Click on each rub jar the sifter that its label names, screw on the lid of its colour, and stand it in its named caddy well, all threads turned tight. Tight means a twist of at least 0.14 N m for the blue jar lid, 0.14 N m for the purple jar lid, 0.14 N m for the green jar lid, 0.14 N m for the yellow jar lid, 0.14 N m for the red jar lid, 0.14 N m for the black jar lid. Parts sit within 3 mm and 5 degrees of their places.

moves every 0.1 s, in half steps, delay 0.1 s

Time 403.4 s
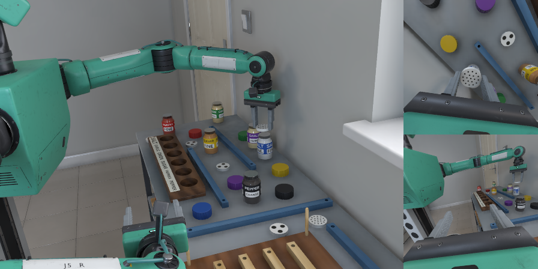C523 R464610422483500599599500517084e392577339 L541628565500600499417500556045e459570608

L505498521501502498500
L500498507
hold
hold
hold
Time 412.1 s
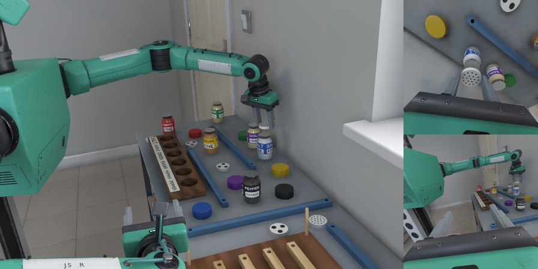C523 R464610422483500599599500517084e392576339 L544631574514598513430500572045e456571613

L498502503
hold
L497498501
L497498501
L493506495
L488514492e502504497
L489520495e502502497
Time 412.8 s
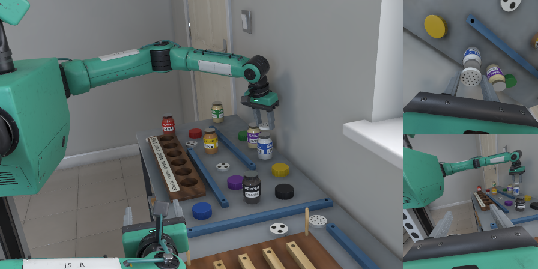C523 R464610422483500599599500517084e392576339 L543633574514598513430500572045e456571613

L494518498
L497514501
L499512502
L497514501
L497516501
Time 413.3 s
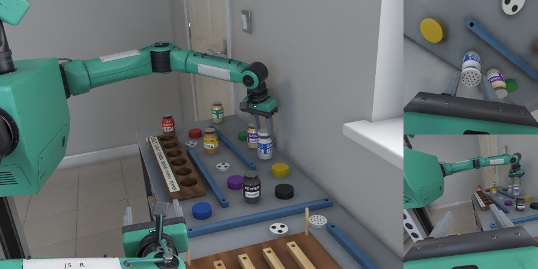C523 R464610422483500599599500517084e392576339 L542637573514598513430500572045e456572613

L497510501
L499504502
hold
hold
L497516501
